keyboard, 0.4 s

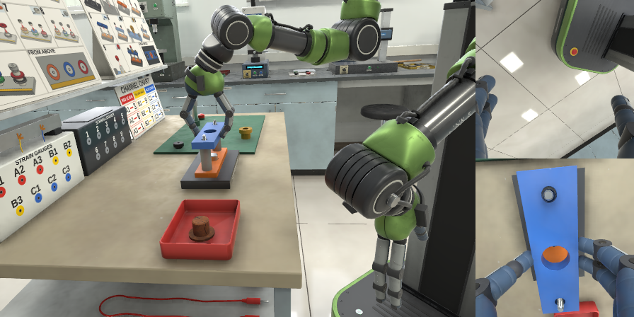R -78 208 741, 2 100 0, 99 -2 -11, 45, tips 0 -31 145, 12 32 147, -12 32 147. L 264 373 445, 29 95 10, 68 -28 68, 126, tips 0 75 145, 12 -74 147, -12 -74 147. Base. Camera 1114, -2 36 93, 100 5 0

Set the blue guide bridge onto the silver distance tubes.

R> r16 z15 thumb 0 -11 0 index 0 10 0 middle 0 10 0
